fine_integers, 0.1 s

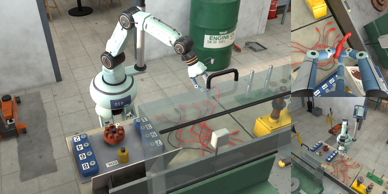R 586 311 388, 48 31 -82, 55 -83 0, 8, tips 0 -19 145, 8 5 142, -3 7 145. Base. Camera 1617 -423 1280, -74 29 -60, 38 92 -3
58627,31105,38793,-27256,-8201,-8601,780,0,-1946,14544,758,480,14157,-255,680,14475,0,0,0

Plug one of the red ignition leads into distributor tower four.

59779,30651,45077,-25001,-9696,-10253,1461,0,548,13108,-1246,-721,12554,2054,-1609,12072,2,2,0
